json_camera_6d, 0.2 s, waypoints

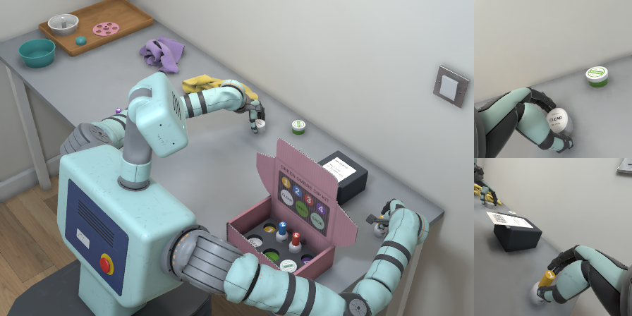R 388 163 1695, -25 45 86, 43 -74 52, 33, tips 13 17 105, 18 62 106, 4 63 105. L 69 -110 2054, 26 78 57, -32 63 -71, 55, tips 12 -6 104, 18 -73 105, 3 -73 105. Base. Camera 2070, 0 -75 -67
{"right": {"position": [0.388, 0.163, 1.695], "rotation": [-0.870, -0.492, 0.010, 0.425, -0.742, 0.518], "gripper": 0.033, "thumb": [0.013, 0.017, 0.105], "index": [0.018, 0.062, 0.106], "middle": [0.004, 0.063, 0.105]}, "left": {"position": [0.069, -0.110, 2.054], "rotation": [0.912, -0.005, -0.409, -0.315, 0.628, -0.711], "gripper": 0.055, "thumb": [0.012, -0.006, 0.104], "index": [0.018, -0.073, 0.105], "middle": [0.003, -0.073, 0.105]}, "base": [0.000, 0.000, 0.000]}

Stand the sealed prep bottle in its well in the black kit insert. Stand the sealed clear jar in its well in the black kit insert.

{"right": {"position": [0.388, 0.163, 1.694], "rotation": [-0.870, -0.492, 0.010, 0.425, -0.742, 0.518], "gripper": 0.022, "thumb": [0.013, 0.023, 0.105], "index": [0.018, 0.055, 0.106], "middle": [0.004, 0.058, 0.105]}, "left": {"position": [0.069, -0.110, 2.054], "rotation": [0.912, -0.006, -0.409, -0.315, 0.628, -0.711], "gripper": 0.045, "thumb": [0.012, -0.012, 0.104], "index": [0.018, -0.067, 0.105], "middle": [0.003, -0.068, 0.105]}, "base": [0.000, 0.000, 0.000]}
